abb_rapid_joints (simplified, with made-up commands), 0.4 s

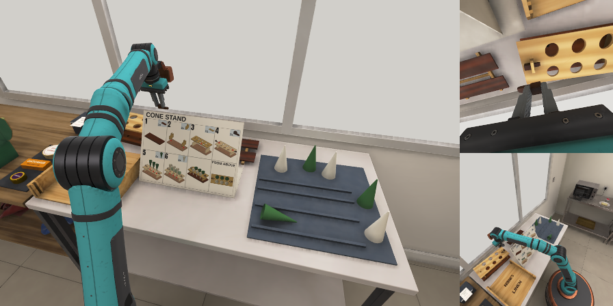R joints -16 21 65 -3 84 18, 870 218 216, 17 -1 -98, 4 100 -1, 20. Camera -16 -319 700, 77 18 -61, 24 -97 1
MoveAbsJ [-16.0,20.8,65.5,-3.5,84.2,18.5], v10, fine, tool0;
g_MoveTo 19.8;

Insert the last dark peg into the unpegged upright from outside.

MoveAbsJ [-24.0,27.5,55.8,-5.0,87.9,28.4], v300, fine, tool0;
g_MoveTo 9.3;
